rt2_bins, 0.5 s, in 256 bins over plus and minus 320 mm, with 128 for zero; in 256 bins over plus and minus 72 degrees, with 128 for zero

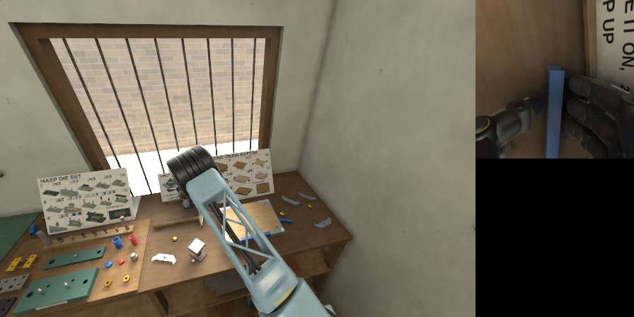R 860 308 27, 14 -3 -99, 98 -14 15, 29, tips 0 -26 175, 30 25 178, 0 25 178, -30 25 178. Base. Head -12 33. Camera 26 185 871, 82 -18 -55, -21 -98 0

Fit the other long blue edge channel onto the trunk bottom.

0 128 128 128 128 128 128 241 128 133 127 128 124 128 128 124 128 128 124 128 128 128 128 128 128
